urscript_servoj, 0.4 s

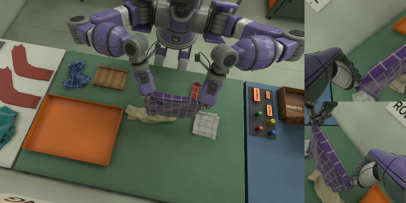R joints 132 46 -78 117 85 -81 46, 472 -78 303, -6 -2 -100, 88 48 -6, 0, tips 15 42 125, 21 53 126, 4 47 125, -13 47 122. L joints 151 51 -99 121 86 -81 67, 473 140 304, -8 0 -100, -99 6 8, 0, tips 15 -37 125, 22 -50 126, 4 -51 126, -13 -47 122. Torso joints 400. Base. Camera 780 -17 971, -37 -5 -93, -19 98 2
servoj([2.3059, 0.8011, -1.3627, 2.0501, 1.4883, -1.4057, 0.7965]) # right
rq_move(255) # right
set_thumb([0.015, 0.042, 0.125]) # right
set_index([0.021, 0.053, 0.126]) # right
set_middle([0.004, 0.047, 0.125]) # right
set_ring([-0.013, 0.047, 0.122]) # right
servoj([2.6318, 0.8956, -1.7246, 2.1096, 1.5023, -1.4068, 1.1670]) # left
rq_move(255) # left
set_thumb([0.015, -0.037, 0.125]) # left
set_index([0.022, -0.050, 0.126]) # left
set_middle([0.004, -0.051, 0.126]) # left
set_ring([-0.013, -0.047, 0.122]) # left
set_torso([0.400])
set_base([0.000, 0.000, 0.0000])

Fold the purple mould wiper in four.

servoj([2.3253, 0.7841, -1.3809, 2.0797, 1.4413, -1.4701, 0.9725]) # right
set_thumb([0.016, 0.053, 0.122]) # right
set_index([0.021, 0.046, 0.124]) # right
set_middle([0.005, 0.044, 0.124]) # right
servoj([2.6316, 0.9036, -1.7251, 2.1281, 1.4978, -1.4109, 1.1825]) # left
set_thumb([0.016, -0.048, 0.121]) # left
set_index([0.021, -0.043, 0.123]) # left
set_middle([0.005, -0.047, 0.124]) # left
set_ring([-0.013, -0.048, 0.122]) # left
